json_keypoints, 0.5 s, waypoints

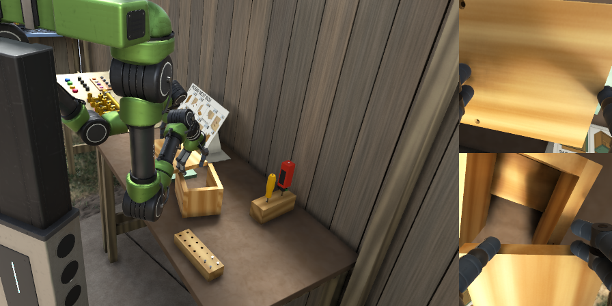R 476 -189 1028, 3 5 -100, -89 46 -1, 70, tips 0 -44 145, 12 43 146, -12 43 146. L 587 -25 1043, -10 -13 -99, 56 82 -16, 125, tips 0 71 146, 12 -70 147, -12 -70 147. Base. Camera -647 -692 1781, 84 27 -48, 36 -93 11
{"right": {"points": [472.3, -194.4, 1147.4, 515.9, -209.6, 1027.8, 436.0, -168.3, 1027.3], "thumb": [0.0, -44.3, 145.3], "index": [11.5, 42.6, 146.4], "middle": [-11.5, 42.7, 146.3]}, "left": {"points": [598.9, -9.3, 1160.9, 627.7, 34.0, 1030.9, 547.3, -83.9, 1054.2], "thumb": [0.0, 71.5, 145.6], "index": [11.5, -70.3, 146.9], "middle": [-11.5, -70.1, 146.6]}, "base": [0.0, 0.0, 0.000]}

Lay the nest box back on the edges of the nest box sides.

{"right": {"points": [417.5, -268.5, 1142.4, 456.9, -295.9, 1023.1, 390.3, -231.5, 1022.3], "thumb": [0.0, -46.4, 145.3], "index": [11.5, 43.0, 146.4], "middle": [-11.5, 43.8, 147.3]}, "left": {"points": [584.4, -135.5, 1155.0, 617.1, -108.2, 1025.4, 517.5, -188.1, 1048.4], "thumb": [0.0, 46.3, 151.4], "index": [11.5, -70.2, 147.0], "middle": [-11.5, -70.2, 147.3]}, "base": [0.0, -0.1, 0.000]}
